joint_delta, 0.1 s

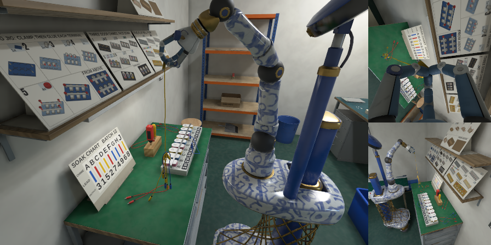R joints -67 1 -29 57 -28 82 75, 479 179 730, 76 -1 -65, 47 -69 56, 1, tips 0 -9 130, 8 2 134, -9 2 134. Torso joints 590. Base. Camera 238 870 837, 21 -87 -43, -97 -24 0

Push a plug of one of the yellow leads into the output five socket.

R509542498428524532486499t500503498i487496491m513496491 B500500500
